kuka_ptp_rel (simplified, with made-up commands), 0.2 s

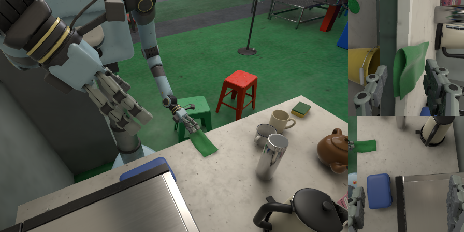R joints 83 -15 40 29 -107 118, 643 39 543, 6 53 -85, 100 -2 6, 104. L joints -32 7 85 -133 -20 53, 310 342 5, 91 23 -35, 36 1 93, 54. Torso joints 602. Camera 939 10 768, -70 25 -67, 39 92 -7

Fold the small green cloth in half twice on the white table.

R: PTP_REL {A1 0.02, A2 0.01, A3 -0.06, A4 0.00, A5 0.03, A6 -0.02}
R: GRIP(103.4)
L: PTP_REL {A1 0.62, A2 -0.13, A3 -0.34, A4 0.35, A5 0.24, A6 -0.52}
